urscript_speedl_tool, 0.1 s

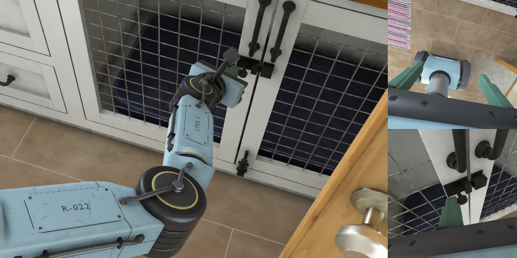R 134 820 677, 46 48 74, 85 -1 -53, 0. L -376 605 533, 0 100 0, 95 0 -30, 110. Camera 1453, 5 84 54, 100 -5 0

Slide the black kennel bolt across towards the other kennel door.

speedl(in_tool([0.001, 0.016, 0.004, 0.00, 0.00, 0.00]), a=5) # right
rq_move(255) # right
speedl(in_tool([0.000, 0.000, 0.000, 0.00, 0.00, 0.00]), a=5) # left
rq_move(0) # left
